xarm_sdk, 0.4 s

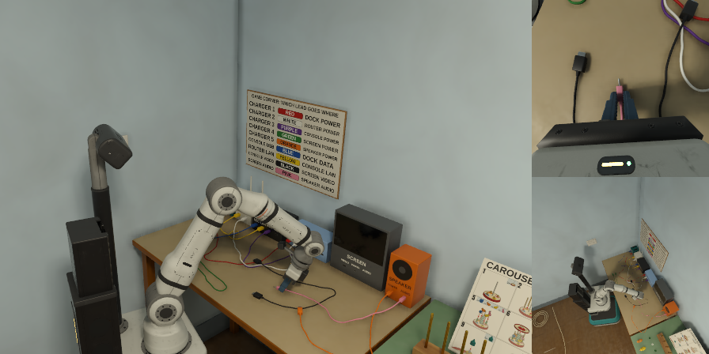R 488 -30 15, -28 33 -90, 75 66 1, 11. Base. Camera -265 -1194 970, 46 81 -36, 87 -49 3
arm.set_servo_cartesian([488.4, -30.3, 15.2, 179.4, -25.8, 131.8])
arm.set_gripper_position(83)
base.move(0.0, 0.0, 0.0)

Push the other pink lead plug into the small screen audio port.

arm.set_servo_cartesian([504.5, -36.4, 77.1, 179.5, -25.8, 122.2])
arm.set_gripper_position(0)
